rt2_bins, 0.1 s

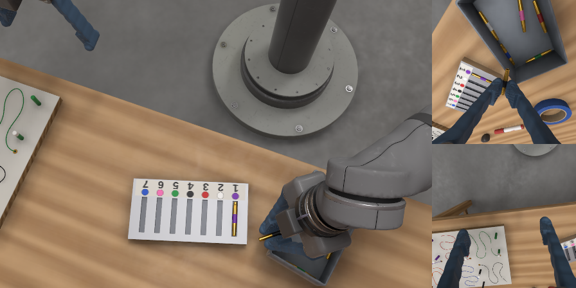R 556 -341 974, 0 0 -100, -8 100 0, 124. L 713 96 889, 18 -22 -96, 77 64 0, 6. Camera 817 35 1618, -27 -10 -96, -37 93 1

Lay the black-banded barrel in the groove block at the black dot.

0 128 128 128 128 128 128 0 129 120 128 127 128 142 240
